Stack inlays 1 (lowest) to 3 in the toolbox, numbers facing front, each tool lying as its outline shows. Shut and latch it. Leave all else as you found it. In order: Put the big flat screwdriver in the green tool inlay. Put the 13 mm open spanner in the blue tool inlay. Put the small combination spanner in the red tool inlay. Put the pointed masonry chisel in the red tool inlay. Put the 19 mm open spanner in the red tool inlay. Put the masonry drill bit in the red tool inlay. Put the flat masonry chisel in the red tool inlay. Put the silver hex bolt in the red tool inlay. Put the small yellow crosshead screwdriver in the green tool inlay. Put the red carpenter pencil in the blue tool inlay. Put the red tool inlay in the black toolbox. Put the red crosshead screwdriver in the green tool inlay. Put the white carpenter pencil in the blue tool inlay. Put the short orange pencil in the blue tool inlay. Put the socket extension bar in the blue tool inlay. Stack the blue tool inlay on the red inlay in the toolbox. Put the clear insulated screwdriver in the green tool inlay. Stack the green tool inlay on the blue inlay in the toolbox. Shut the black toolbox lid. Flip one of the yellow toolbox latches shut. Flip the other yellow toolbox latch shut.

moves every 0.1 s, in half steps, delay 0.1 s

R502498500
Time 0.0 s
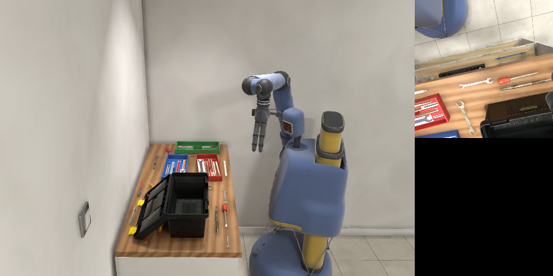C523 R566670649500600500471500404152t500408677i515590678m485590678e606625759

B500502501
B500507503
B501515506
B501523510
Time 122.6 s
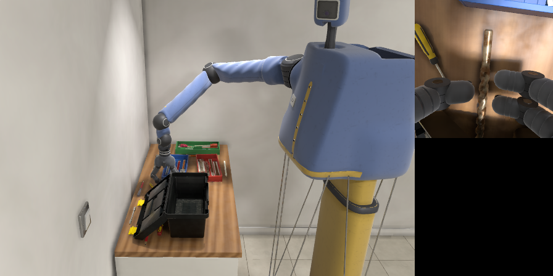C523 R446755683500600500600500503019t500479658i515520660m485520660e510615751

R505538495
R503528494e495514491
R503520496e495506493
R502510498
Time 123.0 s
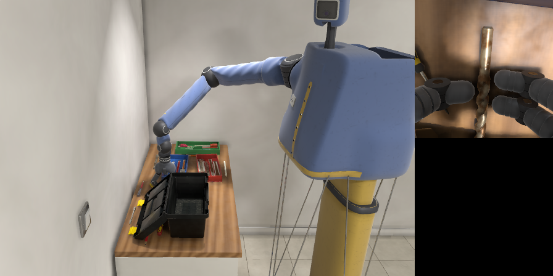C523 R446763682500600500600500502019t500479658i515520660m485520660e508618748

hold
hold
R504498501
R502492500t500504501i500497501m500497501
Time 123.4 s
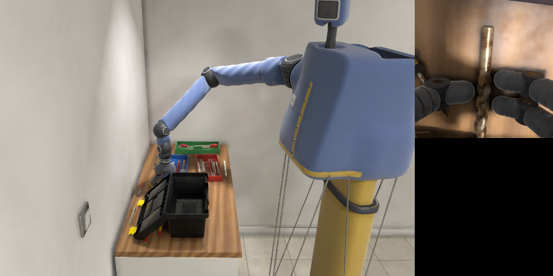C523 R446763682500600500600500502019t500479658i515520659m485520660e508618748

Rt500505501i500496501m500496501
Rt500505500i500495500m500495500
Rt500504500i500495500m500495500
Rt500499500i500499500m500498500
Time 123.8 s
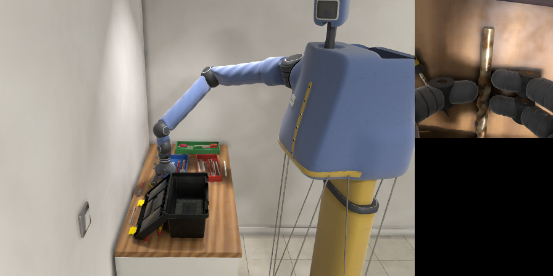C523 R446763683500600500600500502011t500483659i515516661m485516660e509617749

Rt500504496i500495497m500496497
R502496498t500510493i500491495m500491495
Rt500515490i500488493m500488493
Rt500513492
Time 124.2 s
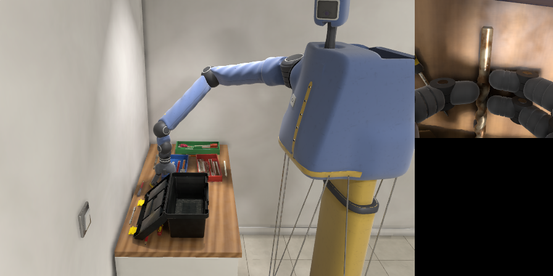C523 R446763683500600500600500502007t500484657i515514659m485514659e509617749

R502490498t500515492i500488494m500489495
R504482499
R508472499m500488494
R514468500
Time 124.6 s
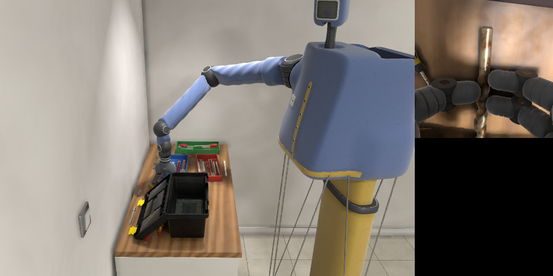C523 R447761683500600500600500502006t500485658i515513659m485514660e510616750

R516464501
R518462503
R517464509
R515470517
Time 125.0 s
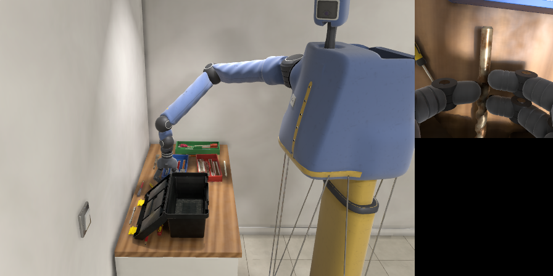C523 R450753684500600500600500502006t500485658i515513659m485514660e513612754

R508480534
R501488551
R500492557
R500494557
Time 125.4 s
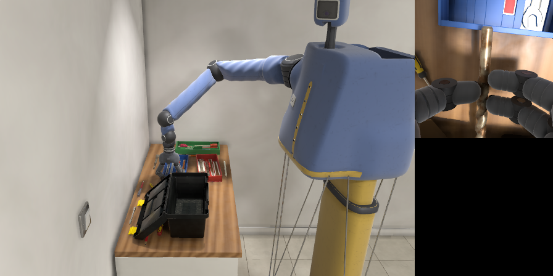C523 R451750693500600500600500502006t500485658i515513659m485514660e519610759

R500494547
R500494535e514490513
R501494518
R501494504
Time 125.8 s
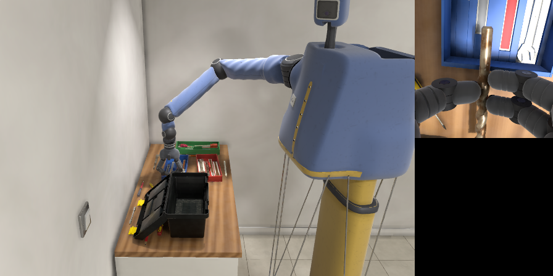C523 R451750703500600500600500502006t500485658i515513659m485514660e522608762

hold
hold
R504476499
R508454503
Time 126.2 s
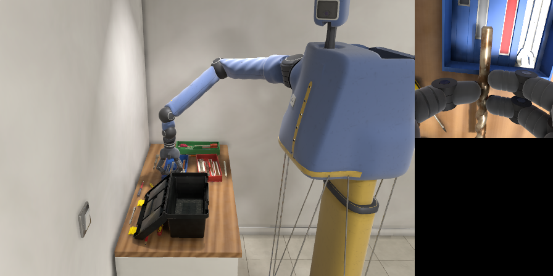C523 R451748703500600500600500502006t500485658i515513659m485514660e523607763

R523440520502500500500
R540440539504500501500
R558456554506498501500
R568478564508498499500
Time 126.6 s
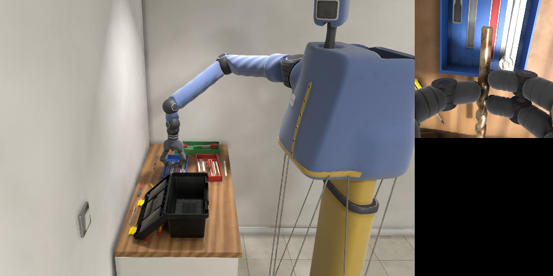C523 R459737711499600503600501503006t500485658i515513659m485514660e533601771

R570490567510498500500
R570496567508498499500
R570498567508498499500
R571496569510500500500
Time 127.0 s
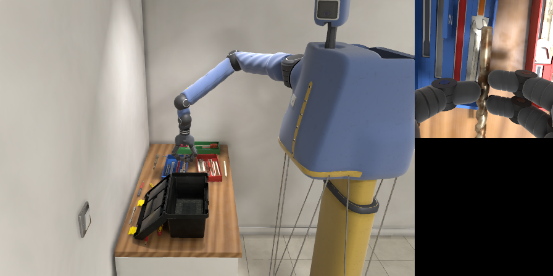C523 R474736727499600510600501505006t500485658i515513659m485513660e548599779

R571496569508498501500
R571496569508498501500
R573496569510498500500
R570496567508498499500
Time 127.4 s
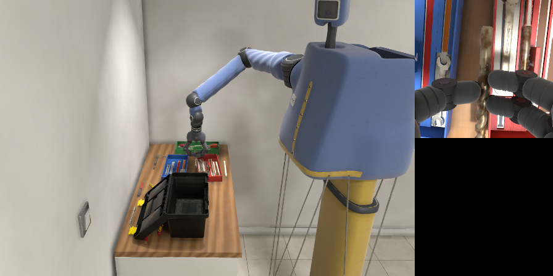C523 R488736741498599515600501506006t500485658i515513659m485513660e561596784

R570498567508498501500
R570500569510500502500
R566506564508500501500
R559514557506498499500
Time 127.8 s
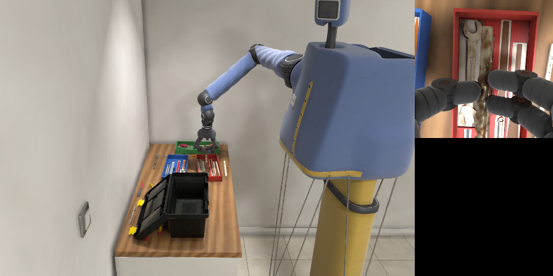C523 R505737759497597522600501507006t500485659i515513659m485513660e581590789

R540520537506498501500
R520524516
R508514501
R504502499
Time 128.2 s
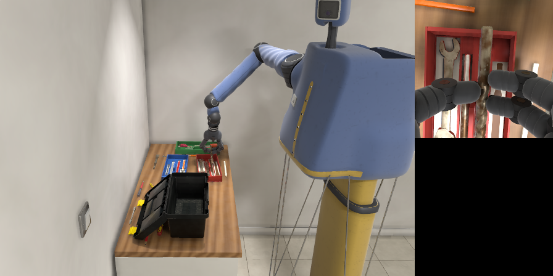C523 R510743764497597525600501508006t500485659i515513659m485513660e584589789

R502496498
Rt500515490i500488495
hold
hold
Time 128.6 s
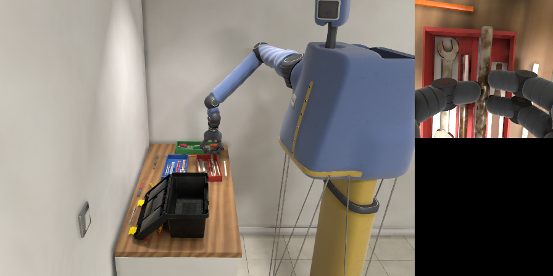C523 R510743764497597525600502508006t500485659i515513660m485513660e584589789

hold
R501496496
hold
hold
hold
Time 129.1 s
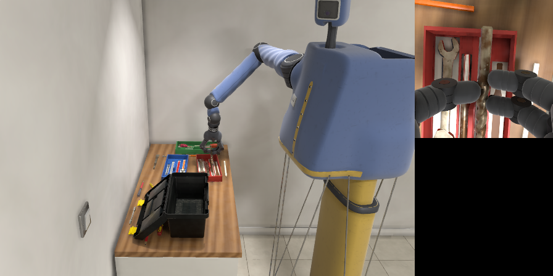C523 R510743764497597525600502508006t500485659i515513660m485513660e584589789

R501508494
R502520490500500498500
R501524492
R502522498
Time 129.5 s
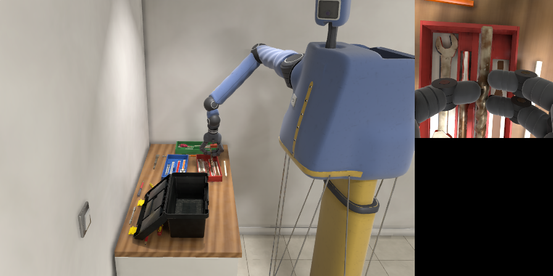C523 R510747763497597525600501508006t500485659i515513660m485513660e580591788

R504520499
R504518499
R502516502
R501514506t500512492i500491495m500491495
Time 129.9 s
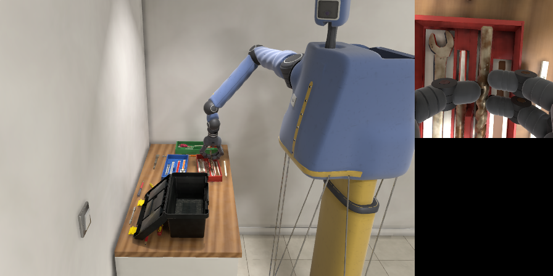C523 R510752764498597525600500508006t500485659i515513660m485513660e577593788

R501508504t500504498i500497499m500497499
Rt500499500i500501500m500501500
Rt500498500i500502500m500502500
Rt500496500i500504500m500504500
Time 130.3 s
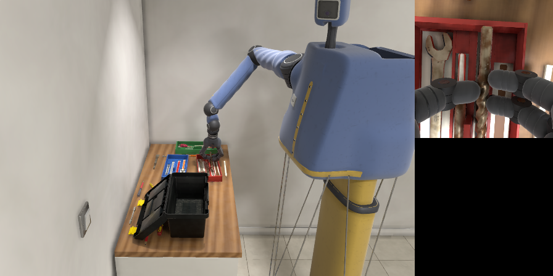C523 R510754764497597525600501508007t500484659i515514660m485514660e577593788

Rt500495500i500505500m500505500
hold
hold
hold
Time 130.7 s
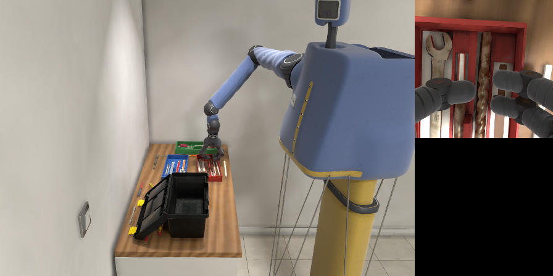C523 R510754764497597525600501508017t500479659i515519660m485519660e577593788

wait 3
R502480498
R502462502498500500500t500497500i500504500m500503500
R502452511494500499500t500488502i500512500m500512500
R503450519492500499500t500489501m500511500
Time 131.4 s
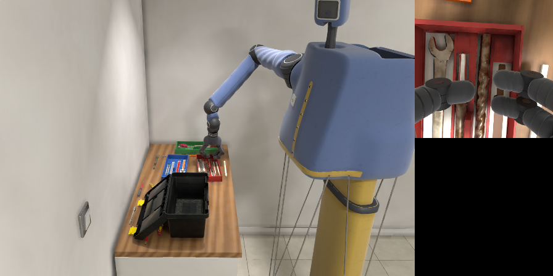C523 R510750765497597524600501508018t500479659i515519660m485519660e579592788

R503458519490500498500
R502470514492500499500
R501484508496500499500t500499499
R500494502t500500499
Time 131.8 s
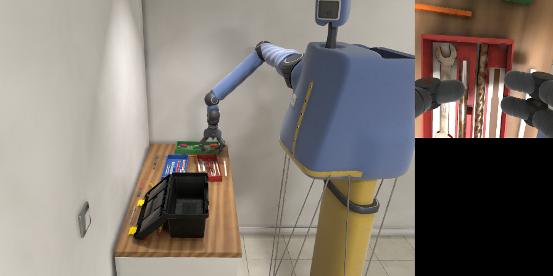C523 R510741769498598518600500508040t500468660i515530660m485530660e588587790

Re508510501
Re508510499
hold
hold
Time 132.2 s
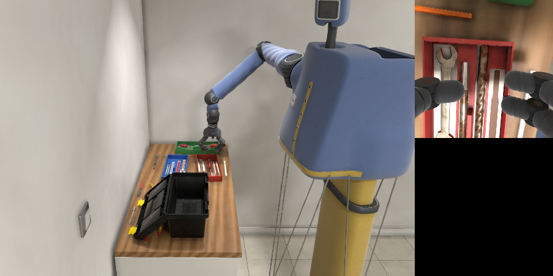C523 R510741769499598517600500508040t500468659i515531660m485530660e589588790

hold
hold
hold
R483496495t500509500i500491500m500492500
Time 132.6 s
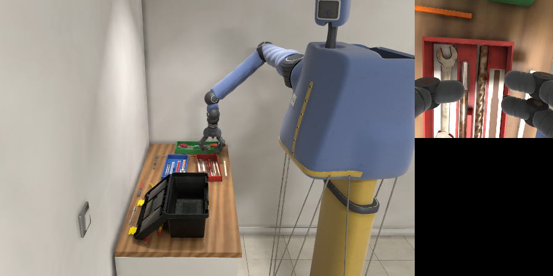C523 R510741769498598517600500508040t500468659i515531660m485530660e589588790

R459496493498500500500t500502499i500498499m500499499
R435498489496502499500t500506497i500495498m500495498
R417496488494504499500t500502500i500495500m500495500
R407496486494502499500t500502501i500496501m500496501
